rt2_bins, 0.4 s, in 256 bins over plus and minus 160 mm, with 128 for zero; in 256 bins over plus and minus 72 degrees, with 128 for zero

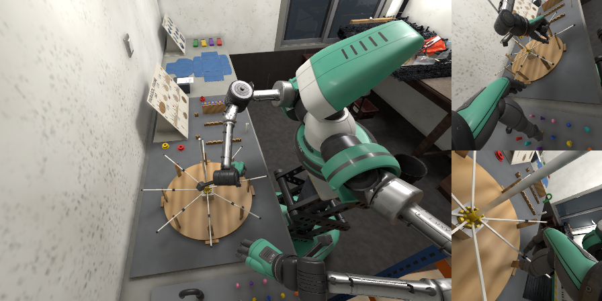R 386 20 104, -39 -1 -92, -3 -100 2, 7, tips 15 31 124, 16 63 126, 6 44 74, -10 40 66, -21 39 59. L 379 349 176, 0 1 -100, -57 82 1, 96, tips 15 12 123, 21 -106 124, 4 -106 125, -12 -107 122, -28 -104 102. Base. Camera 494 516 826, -8 -68 -73, -99 14 -2

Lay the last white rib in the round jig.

0 128 128 129 130 126 128 236 128 128 128 128 128 128 128 128 128 128 128 128 128 128 128 128 128 128 128 128 128 0 128 128 128 128 128 128 128 128 128 128 128 128 128 128 128 128 128 128
